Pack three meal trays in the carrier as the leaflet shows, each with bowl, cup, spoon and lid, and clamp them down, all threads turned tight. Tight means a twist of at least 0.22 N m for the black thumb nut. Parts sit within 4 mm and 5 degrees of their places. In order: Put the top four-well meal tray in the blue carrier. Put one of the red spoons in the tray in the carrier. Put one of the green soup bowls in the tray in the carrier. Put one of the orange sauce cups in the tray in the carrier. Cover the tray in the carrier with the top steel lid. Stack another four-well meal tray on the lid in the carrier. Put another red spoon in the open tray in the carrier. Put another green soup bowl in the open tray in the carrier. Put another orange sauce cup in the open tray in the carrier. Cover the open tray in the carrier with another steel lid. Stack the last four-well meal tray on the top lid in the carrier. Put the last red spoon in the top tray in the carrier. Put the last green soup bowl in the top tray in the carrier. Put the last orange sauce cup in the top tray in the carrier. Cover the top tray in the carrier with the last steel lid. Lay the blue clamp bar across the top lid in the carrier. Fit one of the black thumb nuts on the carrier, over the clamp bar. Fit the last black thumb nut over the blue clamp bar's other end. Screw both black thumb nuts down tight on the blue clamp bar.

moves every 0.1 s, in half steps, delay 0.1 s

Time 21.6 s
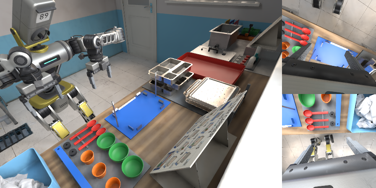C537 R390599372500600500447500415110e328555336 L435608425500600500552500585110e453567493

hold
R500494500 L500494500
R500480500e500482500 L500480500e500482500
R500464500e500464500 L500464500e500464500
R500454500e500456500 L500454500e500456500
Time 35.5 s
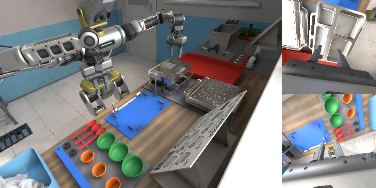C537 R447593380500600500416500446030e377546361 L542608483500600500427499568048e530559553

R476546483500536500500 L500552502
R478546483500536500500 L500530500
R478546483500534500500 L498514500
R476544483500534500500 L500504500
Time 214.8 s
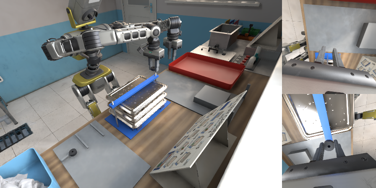C537 R506608449500600500426500567032e438552426 L536607481500600500561501421024e520573548

R515526510
R509526507
R504522502
R500520500
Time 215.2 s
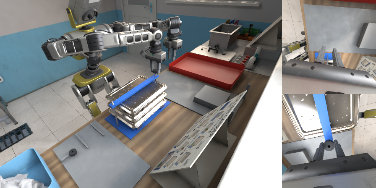C537 R508613451500600500425500566032e440555429 L536607481500600500561501421024e520573548

R500516500
R500508500
hold
hold
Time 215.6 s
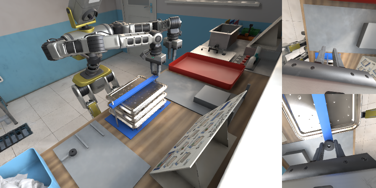C537 R508615451500600500425500566032e440557429 L536607481500600500561501421024e520573548

R500500500500500500512
hold
hold
hold
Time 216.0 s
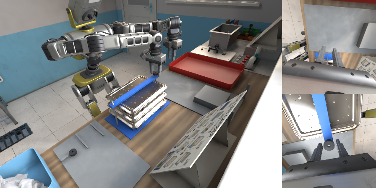C537 R508615451500600500425500566044e440557429 L536607481500600500561501421024e520573548

R500494500
R500482500
R496470498
R487462494
R468466484
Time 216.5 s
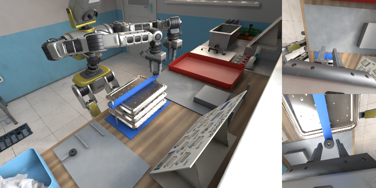C537 R508611451500600500425500566044e439553428 L536607481500600500561501421024e520573548

R441478470
R421490458
R407498452e431468409
R404504450500500500508
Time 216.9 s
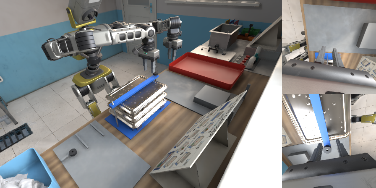C537 R494607444501600500425500566044e427546410 L536607481500600500561501421024e520573548

R404508448
R404510444
R407510442500502502500
R409512440
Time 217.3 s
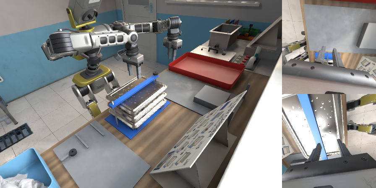C537 R473608432501600500425501566052e409544394 L536607481500600500561501421024e520573548

R411514436
R412518432e405506456
R416520431e404508464
R420520429
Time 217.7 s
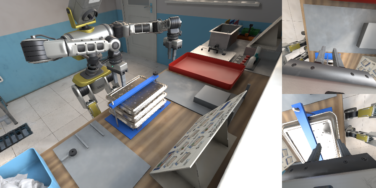C537 R456611420501600500425501567052e393545385 L536607481500600500561501421024e520573548

R422522428
R427526424
R429528423
R431530421500502502500
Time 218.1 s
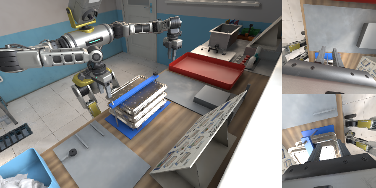C537 R439616404501600500425501567052e372550380 L536607481500600500561501421024e520573548

R436532419e421526504
R440534416e431526507
R444534414e436524510
R444536414
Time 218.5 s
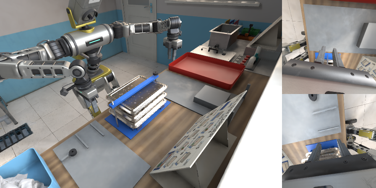C537 R423624384500600500426500567052e350558381 L536607481500600500561500421024e520573548

R447536413
R448538413
R450542413
R456544420
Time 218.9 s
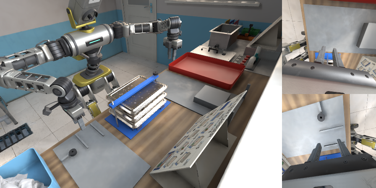C537 R413631367500600500426500567052e344562383 L536607481500600500561501421024e520573548

R462548431
R472544450
R485534474e504502499
R495522491
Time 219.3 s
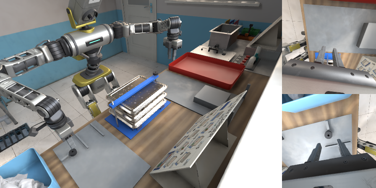C537 R404641352500600500426500567052e342566383 L536607481500600500561501421024e520573548

hold
hold
hold
hold
R500508500500502500500
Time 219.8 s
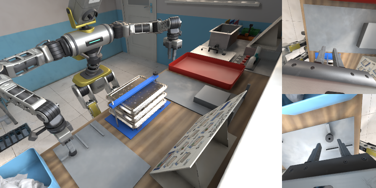C537 R404644351500600500426500567052e343566383 L536607481500600500561501421024e520573548

R500520502
R500534502
R500540502
R500540500
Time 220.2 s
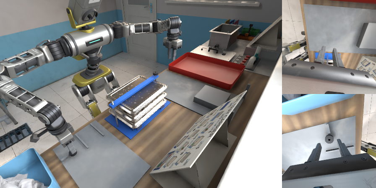C537 R404648351500600500427500568052e344567382 L536607481500600500561501421024e520573548

R498538500
R498530500
R500522500
R502512502
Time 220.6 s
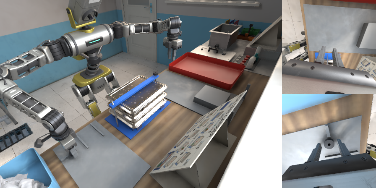C537 R403656351500600500427500568052e346569381 L536607481500600500561501421024e520573548

R500506500500502498500
R500502500
R500500500500500500500
R500500500500500500460
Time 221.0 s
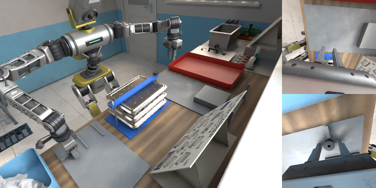C537 R404658351501600500427501569052e346570381 L536607481500600500561501421024e520573548

R500500500500500500460
R500500500500500500460
R500500500500500500490
R500500500500500500490
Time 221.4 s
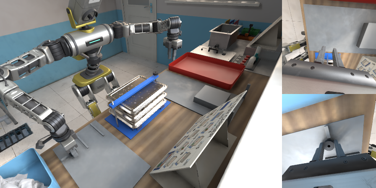C537 R404658351501600500427500568033e346570381 L536607481500600500561501421024e520573548

R500500500500500500490
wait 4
R500488500 L497492496500494500528
R500472502 L493484493500486500500e503486492
R507450507500498500500e492482503 L488486486500476500500e503482492
R519434512500494500500 L484492482500466500500
